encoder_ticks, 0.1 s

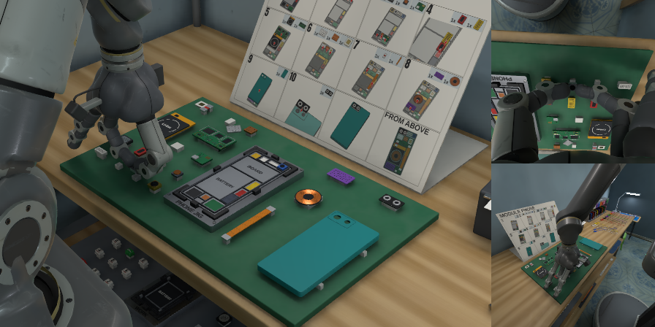R joints -21 36 28 114 -38 43 -40, 413 346 35, 0 0 -100, -9 100 0, 7, tips 0 -17 158, 30 119 162, 0 13 160, -30 119 162. Torso joints 776. Base. Camera -72 -533 692, 52 65 -55, 77 -63 -2
1804,2457,2361,3339,1617,2535,1591,7,0,-17,158,30,119,162,0,13,160,-30,119,162,776,0,0,2048

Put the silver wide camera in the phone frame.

1835,2448,2370,3326,1623,2561,1547,4,0,-15,157,30,118,163,0,12,160,-30,118,163,776,0,0,2048
